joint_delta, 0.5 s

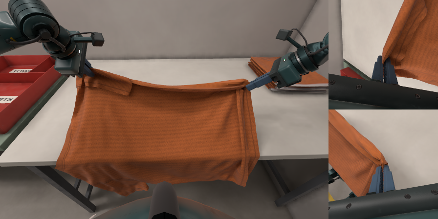R joints 113 69 -110 98 -62 58 -33, 517 -287 972, 35 50 -79, 82 -58 0, 4. L joints 97 55 -81 108 -109 82 -37, 548 245 1006, 57 0 -82, -82 1 -57, 4. Torso joints 309. Base. Head 0 43. Camera 112 0 1242, 73 0 -68, 0 -100 0

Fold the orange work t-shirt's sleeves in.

R501502500502499500501498 L501501500502500501500499 B633500499 E500499
